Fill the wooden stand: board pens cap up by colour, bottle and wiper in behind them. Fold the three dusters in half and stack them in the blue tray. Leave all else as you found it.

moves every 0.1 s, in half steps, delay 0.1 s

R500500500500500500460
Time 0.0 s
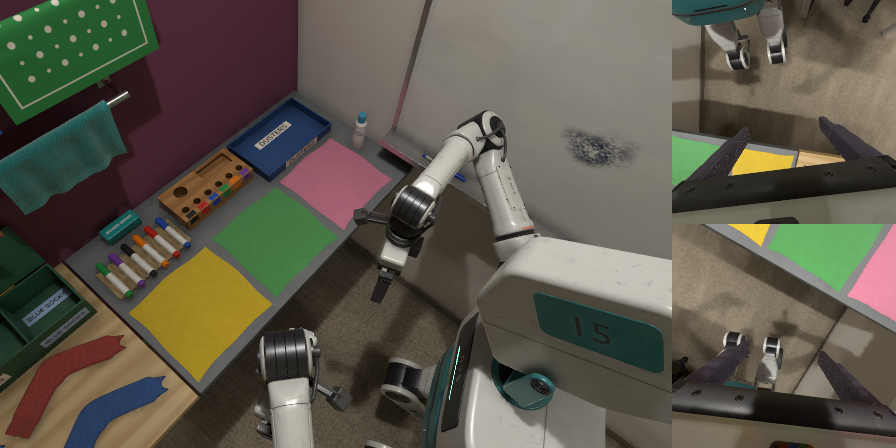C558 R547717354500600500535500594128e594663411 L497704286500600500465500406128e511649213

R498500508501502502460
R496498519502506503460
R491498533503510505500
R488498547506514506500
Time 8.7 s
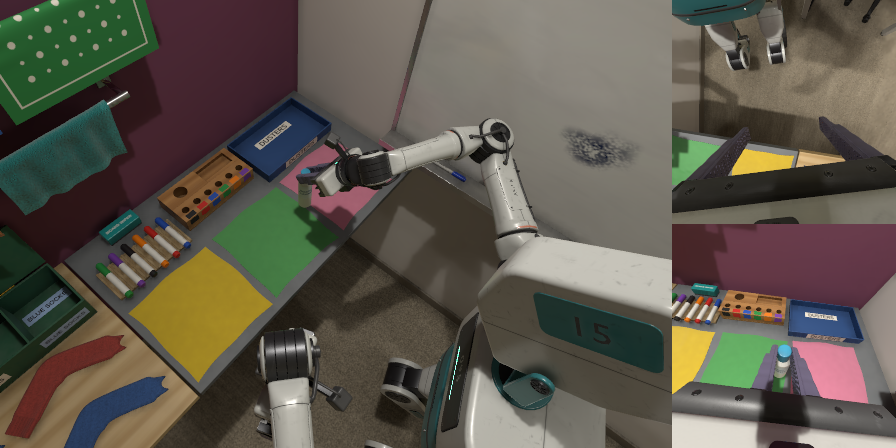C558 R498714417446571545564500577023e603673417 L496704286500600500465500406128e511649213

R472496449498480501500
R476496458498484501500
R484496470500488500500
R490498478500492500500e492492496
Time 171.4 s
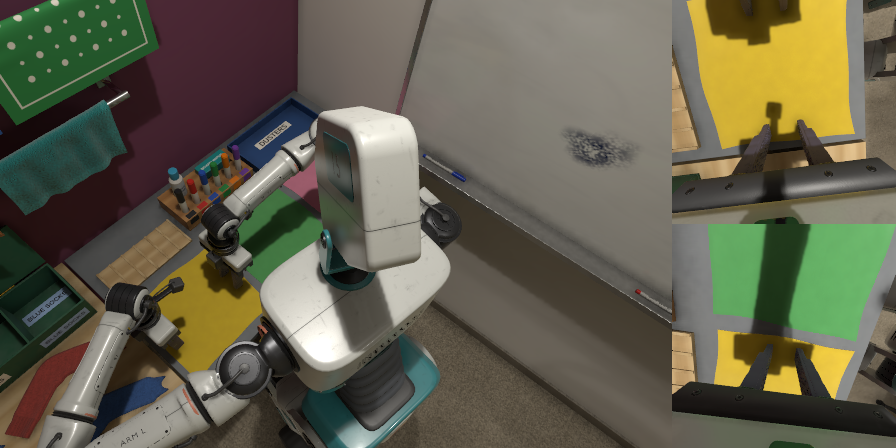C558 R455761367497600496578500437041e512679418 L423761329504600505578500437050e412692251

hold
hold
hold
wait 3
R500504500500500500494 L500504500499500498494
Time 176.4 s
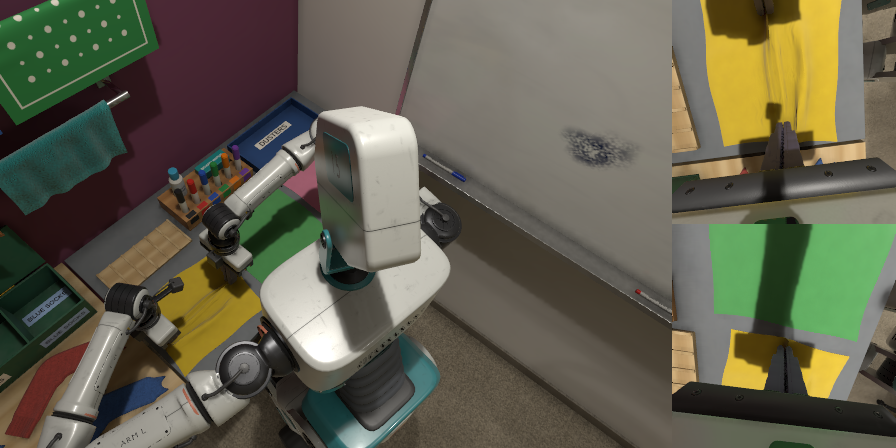C558 R454761367495600496578501437003e513679419 L424761329505600505578500437002e413692250

R502506499499500498540 L499506498500500500528
R503506501500500500540
R502506499500500500540
R502506499499500498532
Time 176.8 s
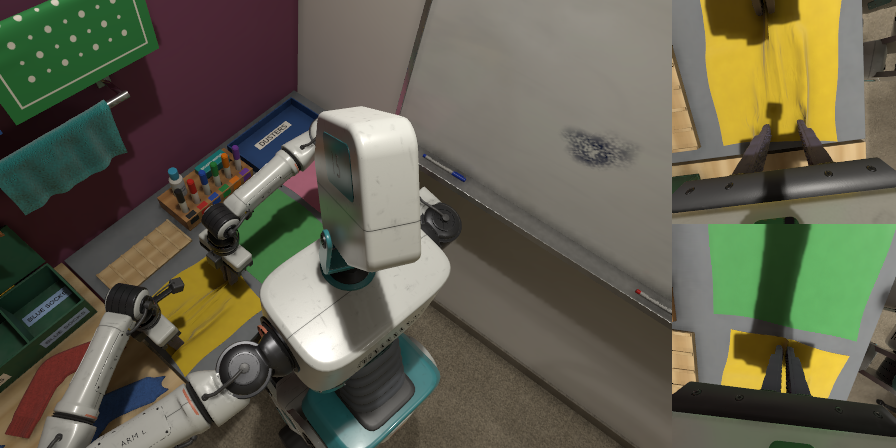C558 R454761367496600496578500437007e512679419 L424761329504600506578500437049e413692250

hold
hold
hold
hold
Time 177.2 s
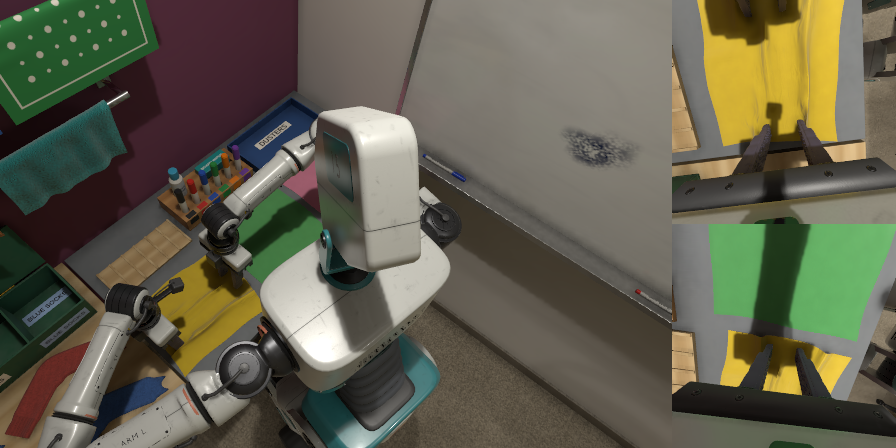C558 R454761367496600496578500437049e512679419 L424761329504600506578500437049e413692250

hold
hold
L500504500
R502508499
hold
R502506499 L500506500
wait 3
R502506499500500500500
hold
hold
R497490502500500500494 L492488506499500498494
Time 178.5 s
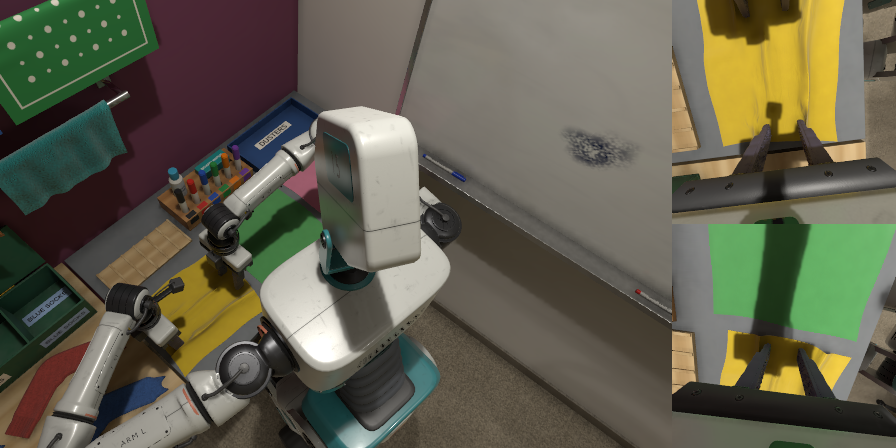C558 R454761367496600496578500437049e512679419 L423761329504600505578500437049e413692250

R490476507 L485472513
R481474515502500499500 L477474520
R473484521502500499494 L469486526500500500494
R468494524 L464496529
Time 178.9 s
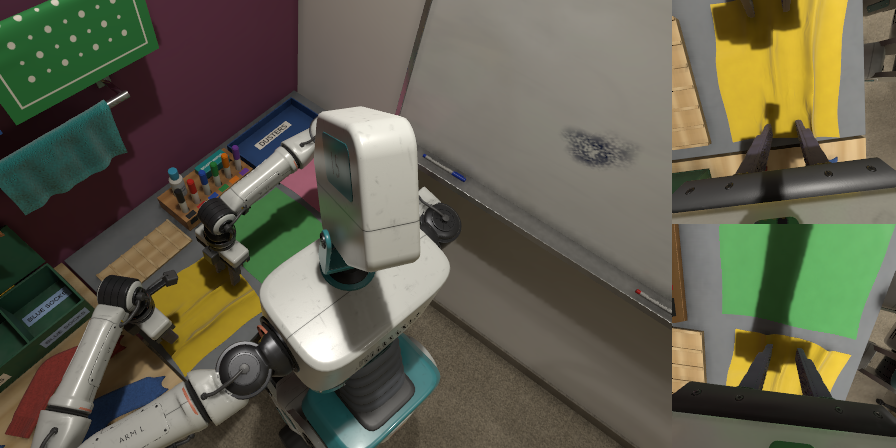C558 R452757369497600496578500437043e512678418 L420757331505600505578499437043e411691253

R467500527500500500494 L462500530500500500494
R467500527 L461500531
R467502527500500500494 L461502531501500502494
R467504527 L462504530
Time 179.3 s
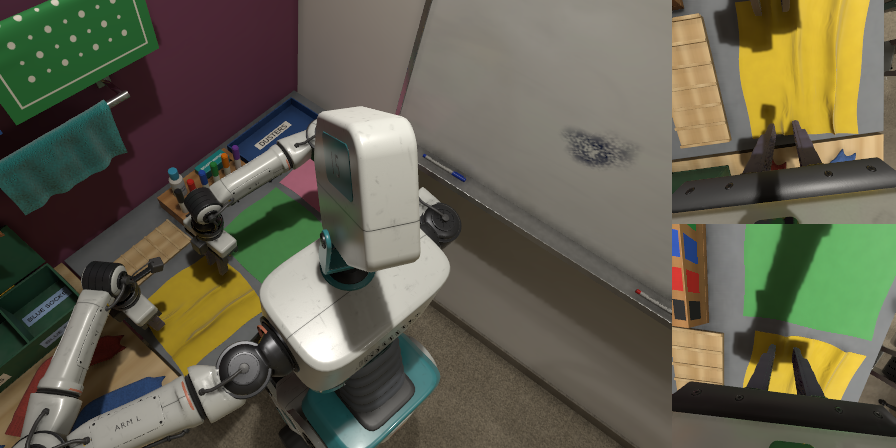C558 R446757374497600496578500437031e510679416 L413756337505600504578499437031e407689260

R469508526500500500494 L466506528500500500494
R478514517 L475512520
R486520512501500502494 L485520513501500502494
R490518507 L490520507
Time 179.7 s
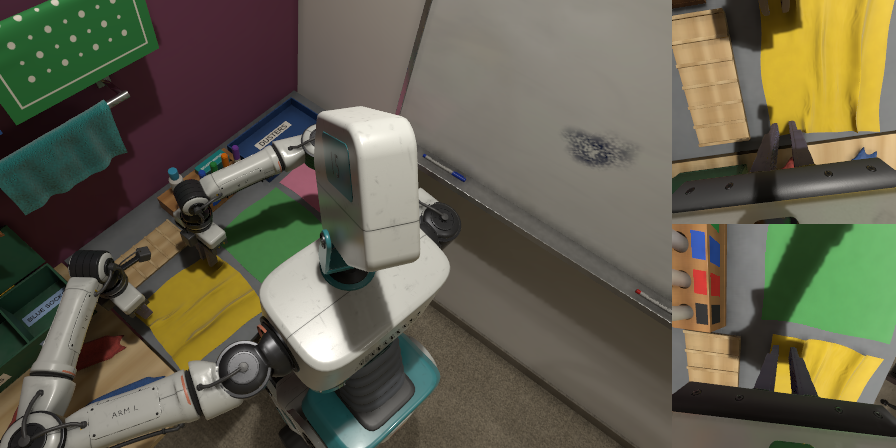C558 R439758380498600496578499437019e508682414 L405757344505600504578499437019e405689266

R494514502501500502496 L493514504501500502496
R498508501 L497508502
hold
L500502500500498500497
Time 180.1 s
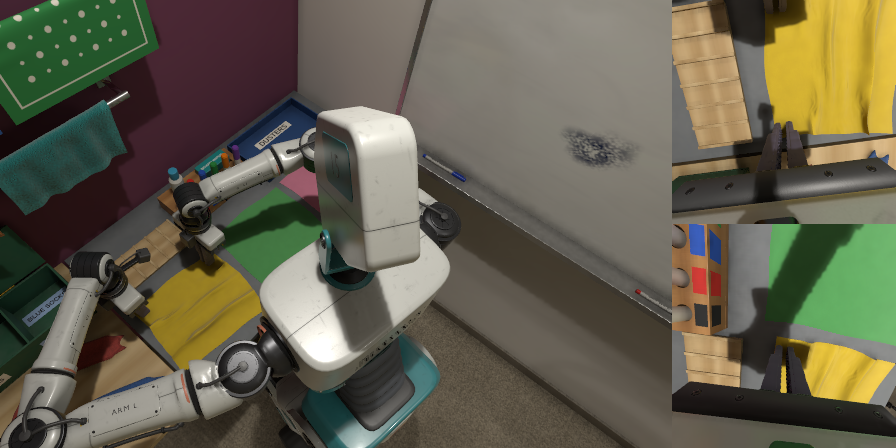C558 R437761381497600496578500437008e508684413 L404761345505600505578499437009e404689267

hold
L500502500500500500507
hold
hold
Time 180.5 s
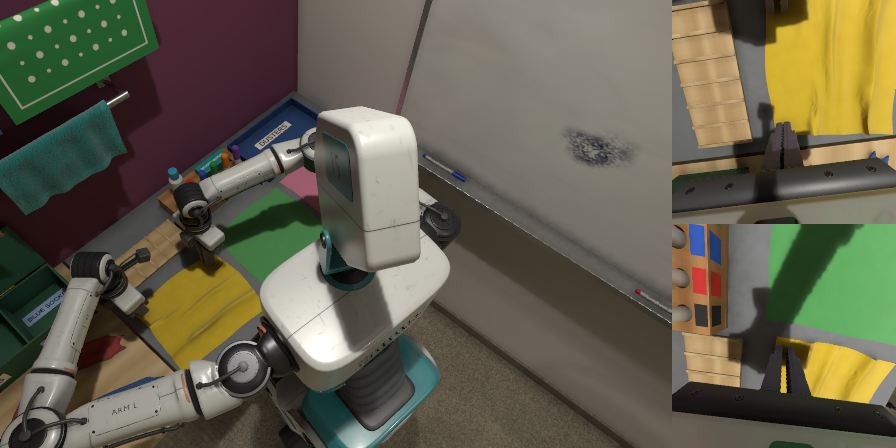C558 R437761381497600497578500437008e508684414 L403761345504600505578500437002e404689267

R498504501 L500504500
hold
L498504501
R494504506 L496506505
R490504510 L491506508
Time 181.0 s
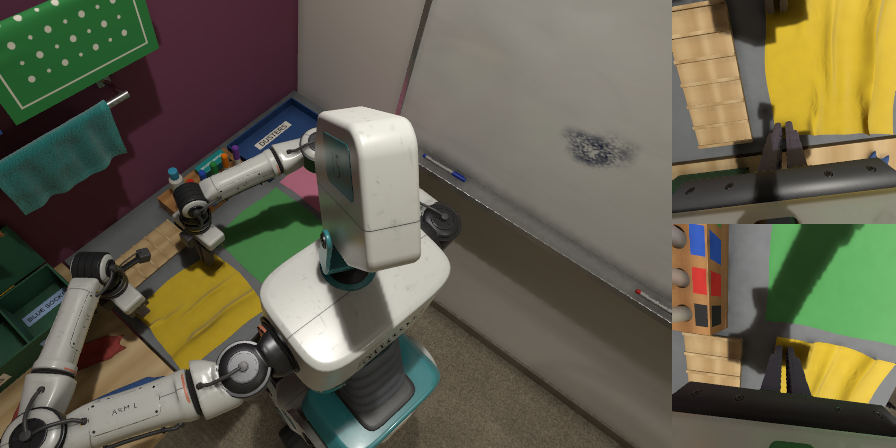C558 R437761381497600497578500437008e508684413 L403761345504600505578500437008e404689267

R486504512 L488504511
R485504513 L486504512
R485504513 L486504512
R482504512 L485506510
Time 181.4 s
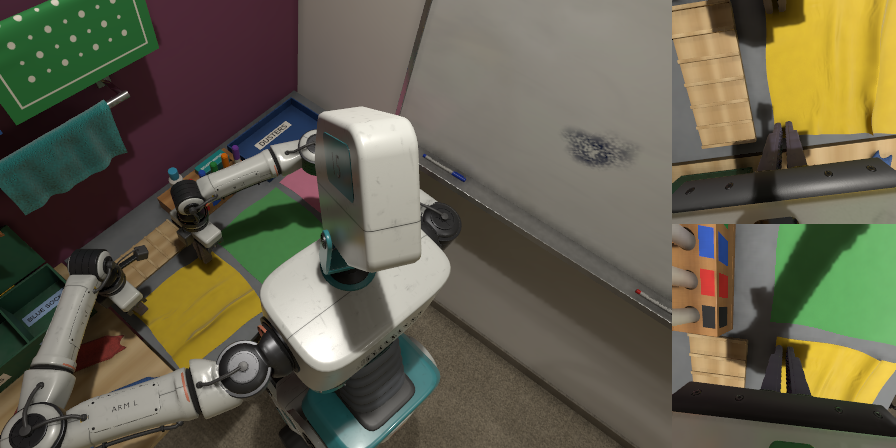C558 R435761383497600496578500437008e507684412 L402761346505600504578499437008e403689269

R482504512 L485506510
R483504511 L485504510
R485504513 L486504512
R485504513 L486504512
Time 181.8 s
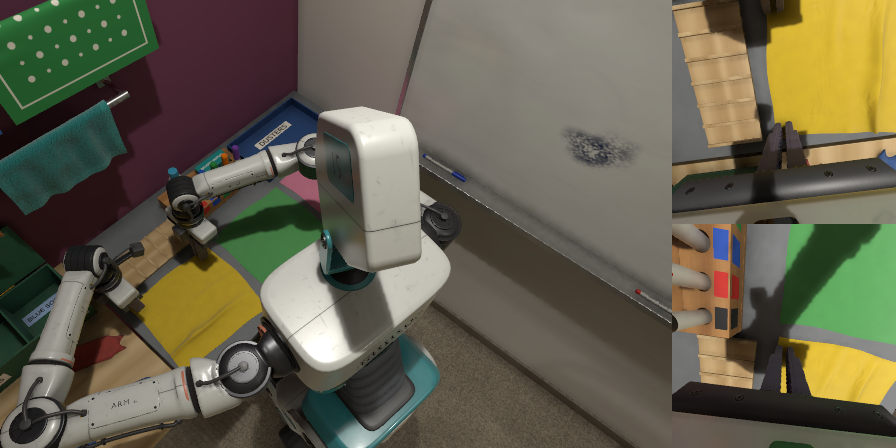C558 R432761385497600496578500437008e505685410 L399761348505600504578499437008e403689271

R485506510 L486506512
R485506510 L488506511
L490506507
hold
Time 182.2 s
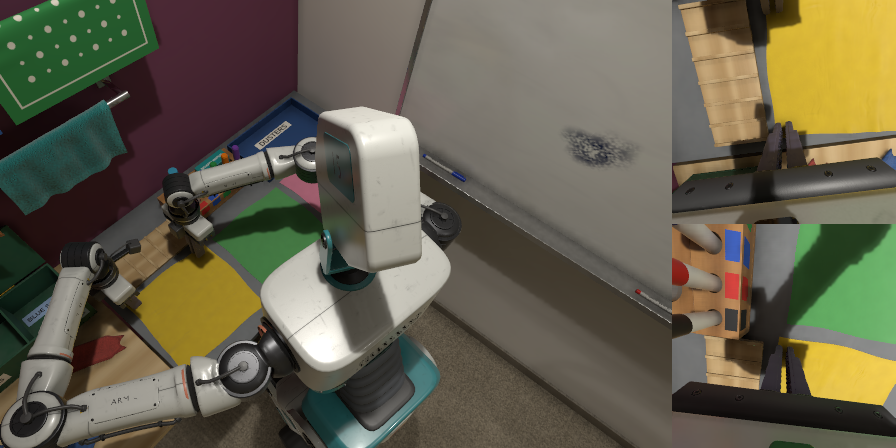C558 R430761387497600496578500437008e504686408 L397761350505600504578499437008e402689273

R495506503
hold
R497502502498500501540 L497502502502500499540
R503484498498500501540 L503486498502500499540
R514468488501502502540 L514468488500502500540
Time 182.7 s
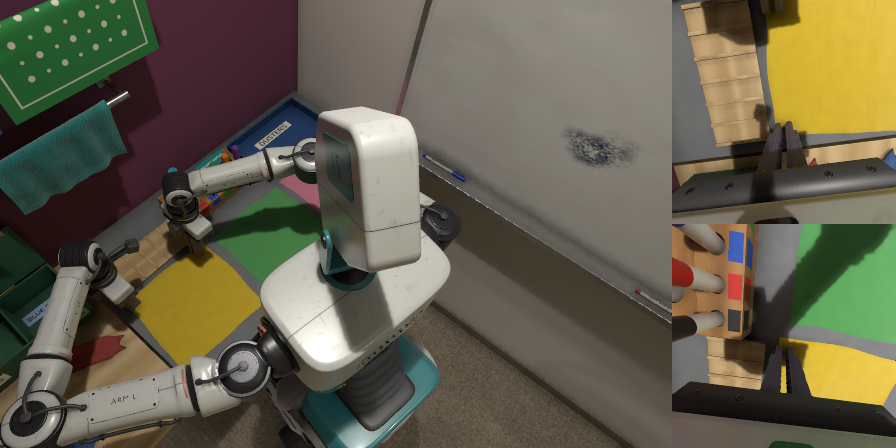C558 R430761387497600496578499437008e504686408 L397761350505600505578499437008e402689273

R529472475501504502540 L529472475501504502540
R542490466500504500539 L538490467501504502519
R547500463500504500500 L543500464500504500500
R547502463498504501500 L545502463500504500500
